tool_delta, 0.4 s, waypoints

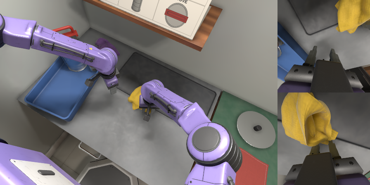R 77 776 294, 0 100 0, 100 0 -3, 33. L -105 696 377, 0 100 0, 46 0 -89, 45. Base. Camera 798, 4 89 45, 100 -4 0

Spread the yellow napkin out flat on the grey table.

R500500504500500500501 L500500500 B500500500
